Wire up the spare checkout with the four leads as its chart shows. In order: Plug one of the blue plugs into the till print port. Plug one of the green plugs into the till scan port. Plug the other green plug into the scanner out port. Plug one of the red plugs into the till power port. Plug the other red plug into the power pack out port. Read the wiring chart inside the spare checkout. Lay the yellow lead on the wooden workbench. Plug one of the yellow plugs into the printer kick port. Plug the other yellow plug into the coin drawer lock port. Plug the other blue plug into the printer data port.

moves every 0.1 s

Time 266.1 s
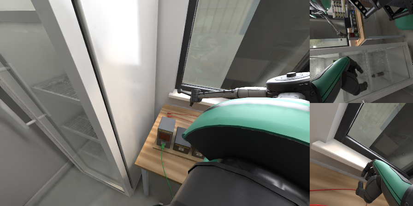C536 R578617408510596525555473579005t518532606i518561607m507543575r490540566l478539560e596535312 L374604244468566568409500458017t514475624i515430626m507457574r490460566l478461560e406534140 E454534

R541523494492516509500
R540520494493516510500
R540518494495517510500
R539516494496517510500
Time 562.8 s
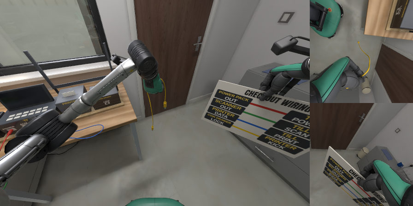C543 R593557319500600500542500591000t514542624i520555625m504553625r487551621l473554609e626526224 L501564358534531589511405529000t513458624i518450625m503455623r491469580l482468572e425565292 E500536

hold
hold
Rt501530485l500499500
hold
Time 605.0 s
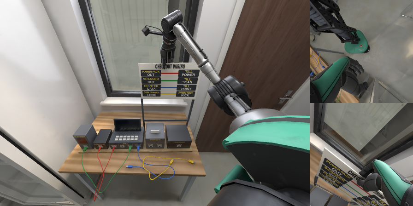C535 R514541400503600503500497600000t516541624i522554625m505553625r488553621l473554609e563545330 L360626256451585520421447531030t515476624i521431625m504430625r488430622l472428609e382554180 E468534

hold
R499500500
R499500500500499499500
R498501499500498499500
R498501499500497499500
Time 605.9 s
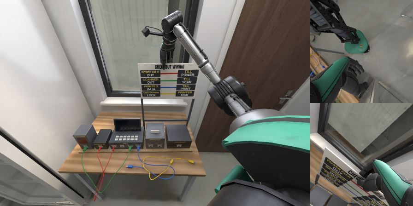C535 R513542400504600503495497600000t516542624i521554625m505553625r488553621l473553609e563546330 L360626256451585520421447531030t515476624i521431625m504430625r488430622l472428609e382554180 E468534

hold
R500500500500499500500
hold
hold
R500499500500499500500
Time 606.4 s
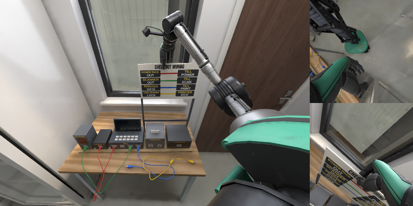C535 R513542400504600503493497600000t516542624i521554625m505553625r488553621l473553609e563546330 L360626256451585520421447531030t515476624i521431625m504430625r488430622l472428609e382554180 E468534

R500499501
R500499502500499500500
R500500502500498500500
hold
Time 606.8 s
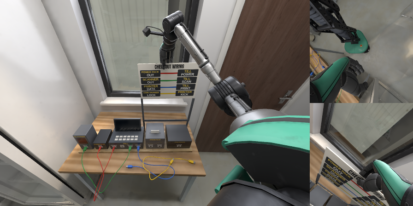C535 R513542401504600503491497600000t516542624i521554625m505553625r488553621l473553609e563546330 L360626256451585520421447531030t515476624i521431625m504430625r488430622l472428609e382554180 E468534

hold
hold
R501500500
R501500501500499500500
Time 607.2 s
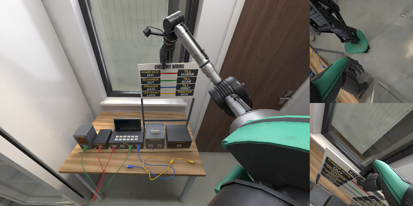C535 R513542401504600503490497599000t516542624i521554625m505553625r488553621l473553609e563546330 L360626256451585520421447531030t515476624i521431625m504430625r488430622l472428609e382554180 E468534

hold
hold
R500500500
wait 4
R501500499
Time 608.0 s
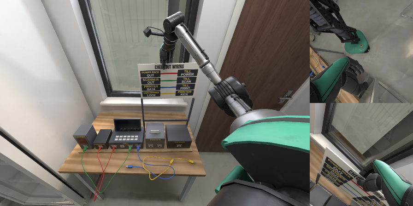C535 R513542401503600503489497599000t516542624i521554625m505553625r488553621l473553609e563546330 L360626256451585520421447531030t515476624i521431625m504430625r488430622l472428609e382554180 E468534

hold
hold
R501499500500501501500
hold
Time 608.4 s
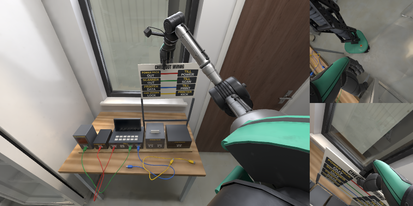C535 R513542401503600503490497599000t516542624i521554625m505553625r488553621l473553609e564546330 L360626256451585520421447531030t515476624i521431625m504430625r488430622l472428609e382554180 E468534

hold
R500500499
hold
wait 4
R501501499
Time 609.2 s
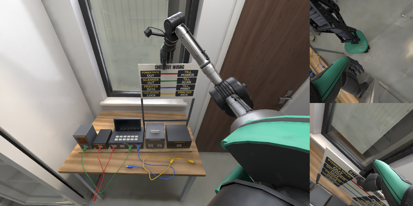C535 R513542401503600503490497599000t516542624i521554625m505553625r488553621l473553609e564546329 L360626256451585520421447531030t515476624i521431625m504430625r488430622l472428609e382554180 E468534

R501504499
R501505499501500500500
R501506498501500501500
R502506497501500501500
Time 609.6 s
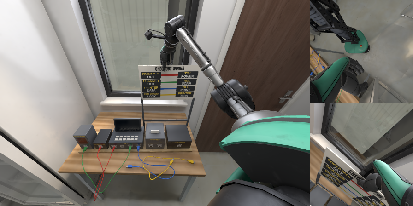C535 R514545400502600504490496599000t516542624i521554625m505553625r488553621l473553609e566548329 L360626256451585520421447531030t515476624i521431625m504430625r488430622l472428609e382554180 E468534

R502506497501500501500
R502508498
R501509498
R500512499500500500500
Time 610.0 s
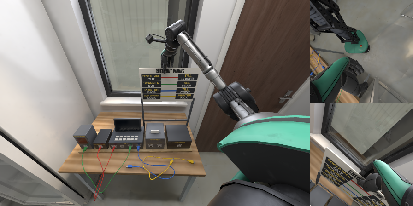C535 R514548399501600505490495599000t516542624i521554625m505553625r488553621l473553609e568550328 L360626256451585520421447531030t515476624i521431625m504430625r488430622l472428609e382554180 E468534

R500512500
R500514500
R501512500
R500508500
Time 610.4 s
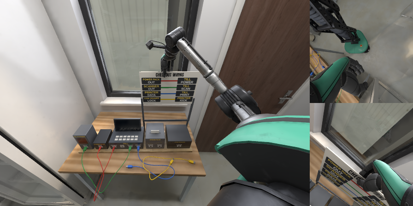C535 R514553400501600505490495599000t516542624i521554625m505553625r488553621l473553609e570552326 L360626256451585520421447531030t515476624i521431625m504430625r488430622l472428609e382554180 E468534

hold
hold
hold
R500509499
R500519499e510505495
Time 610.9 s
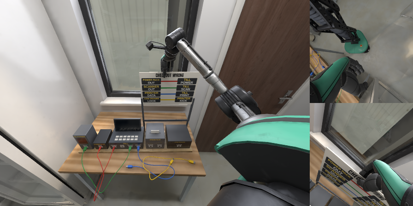C535 R514554400501600505490495599000t516542624i521554625m505553625r488553621l473553609e571553326 L360626256451585520421447531030t515476624i521431625m504430625r488430622l472428609e382554180 E468534

R501526500
R501526500
R500526500
R500525500
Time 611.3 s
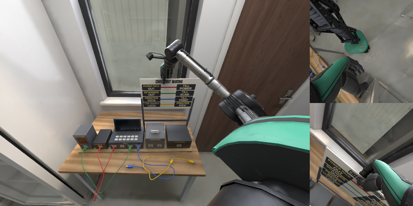C535 R514565400501600505490495599000t516542624i521554625m505553625r488553621l473553609e575556324 L360625256451585520421447531030t515476624i521431625m504430625r488430622l472428609e382554180 E468534

R500525500m499490495r500499500
R499525499
R500526500
R500526500m501491496r500497499
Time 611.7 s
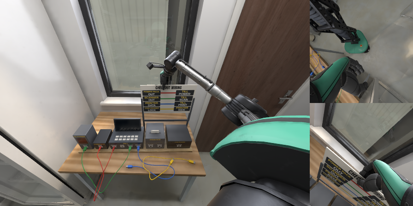C535 R514575400501600505490495599000t515542624i521554625m503553625r488553621l473553609e577559322 L360625256451585520421447531030t515476624i521431625m504430625r488430622l472428609e382554180 E468534

R500525500
R500525499
R500525499500500501500
R500523500
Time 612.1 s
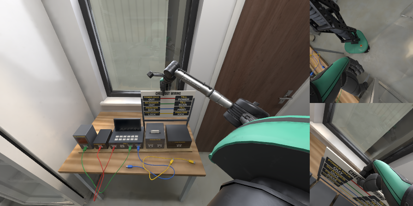C535 R514586400501600505490495599000t515542624i521554625m503553626r488553621l473553609e579562319 L360625256451585520421447531030t515476624i521431625m504430625r488430622l472428609e382554180 E468534

R500514500
hold
hold
hold
R500500500
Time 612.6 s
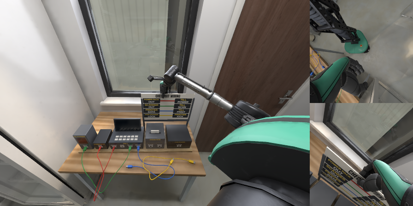C535 R514589400500600505490495599000t515542624i521554625m503553626r488553621l473553609e580563319 L360625256451585520421447531030t515476624i521431625m504430625r488430622l472428609e382554180 E468534

R500502500t504531484m502491495
R500504500
R500504499
R500504499
